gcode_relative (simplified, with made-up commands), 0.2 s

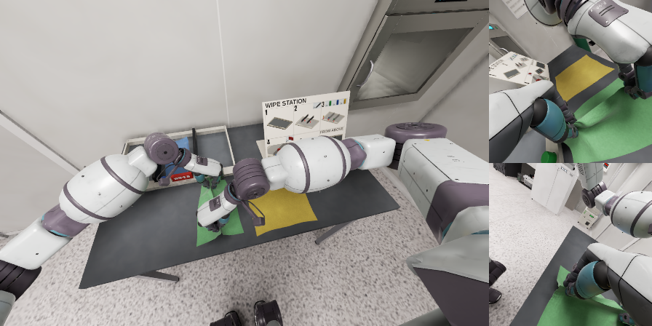R 384 24 69, -1 0 -100, 5 100 0, 0, tips 19 51 154, 30 65 156, 6 64 154. L 551 16 70, 2 -1 -100, 6 100 -1, 0, tips 21 -40 155, 29 -59 154, 6 -61 155. Base. Head -15 52. Camera 186 -19 643, 60 -16 -78, -26 -97 0

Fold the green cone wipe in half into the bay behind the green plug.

T1 G91 G1 X2.2 Y2.3 Z10.9
T2 G91 G1 X2.3 Y2.6 Z10.9 A0.2 B-0.1 C0.0 S0.0
